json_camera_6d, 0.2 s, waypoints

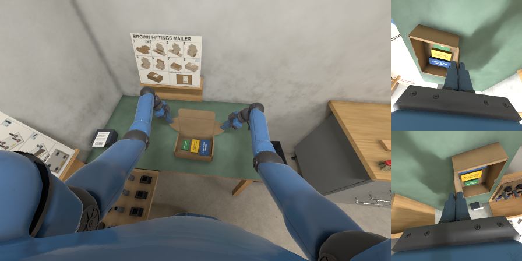R 170 -24 907, -62 36 70, -20 78 -59, 6. L -157 -64 932, 43 57 70, 8 -79 60, 6. Base. Head 8 55. Camera 915, 0 -57 -82
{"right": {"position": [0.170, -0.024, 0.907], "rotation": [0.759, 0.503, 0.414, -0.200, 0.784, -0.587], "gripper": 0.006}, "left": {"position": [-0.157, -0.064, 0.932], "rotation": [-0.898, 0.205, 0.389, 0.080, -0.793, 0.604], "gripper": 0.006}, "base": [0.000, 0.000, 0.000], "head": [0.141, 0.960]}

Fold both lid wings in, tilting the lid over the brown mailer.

{"right": {"position": [0.165, -0.016, 0.900], "rotation": [0.717, 0.616, 0.327, -0.383, 0.740, -0.553], "gripper": 0.000}, "left": {"position": [-0.156, -0.054, 0.925], "rotation": [-0.895, 0.349, 0.279, -0.120, -0.790, 0.601], "gripper": 0.000}, "base": [0.000, 0.000, 0.000], "head": [0.139, 0.960]}
